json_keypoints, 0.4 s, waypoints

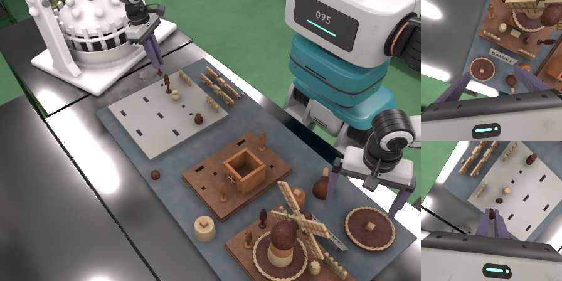R 418 -455 128, -9 18 -98, 89 46 0, 14. L 380 360 181, 0 1 -100, 50 -86 -1, 128. Base. Camera 910 545 997, -36 -53 -77, -78 62 -6
{"right": {"points": [428.5, -476.9, 245.6, 402.4, -462.9, 128.1, 432.6, -447.3, 128.1]}, "left": {"points": [379.9, 359.3, 300.8, 416.8, 296.0, 180.3, 342.4, 424.0, 181.2]}, "base": [0.0, 0.0, 0.000]}

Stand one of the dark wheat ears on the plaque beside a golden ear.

{"right": {"points": [447.9, -422.1, 301.5, 423.4, -405.0, 184.2, 451.9, -392.7, 184.2]}, "left": {"points": [380.2, 359.6, 300.5, 417.1, 296.3, 180.0, 342.8, 424.3, 180.9]}, "base": [-0.1, 0.0, 0.000]}
